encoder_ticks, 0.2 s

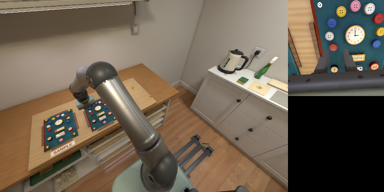R joints -10 43 10 87 -10 51 24, 601 171 65, 0 -1 -100, 0 -100 1, 31. Torso joints 487. Base. Camera 0 106 700, 58 -39 -72, -56 -83 0
1933,2540,2166,3038,1939,2625,2318,31,487,0,0,2048

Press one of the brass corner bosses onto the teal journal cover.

1964,2492,2168,3111,1944,2601,2294,31,487,0,0,2048
